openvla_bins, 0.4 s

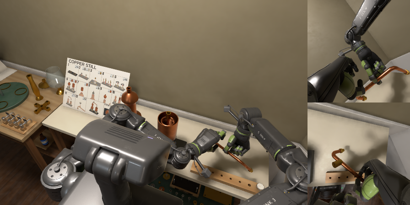R 318 231 928, -55 82 17, 62 26 74, 0, tips 20 36 105, 19 56 108, 6 45 63, -10 43 56, -22 41 51. L 285 171 907, 62 21 75, -51 84 19, 14, tips 17 -27 107, 17 -67 108, 6 -44 74, -10 -40 66, -21 -39 60. Base. Camera 909, 1 -74 -67

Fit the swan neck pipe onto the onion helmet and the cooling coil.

128 128 128 128 128 128 0 128 128 128 128 128 128 128 128 128 128 128 128 128 128 128 136 146 151 134 136 127 36 128 128 128 128 128 128 128 128 128 128 128 128 128 128 128 128 128 128
